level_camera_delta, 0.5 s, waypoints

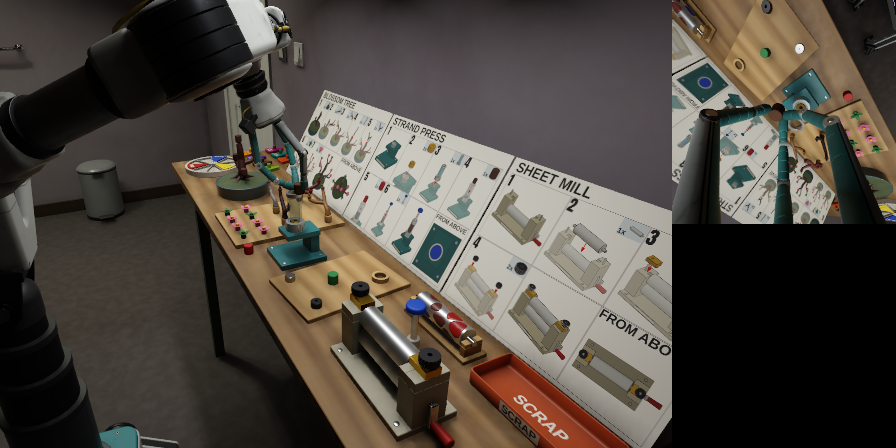R -88 341 934, 31 94 15, -72 13 68, 12, tips 0 -28 198, 4 1 200, -4 1 200. Base. Camera 533, 0 42 91, 100 0 0

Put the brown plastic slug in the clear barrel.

R484507548501501500506t500509498i485491492m515492492 B500500500
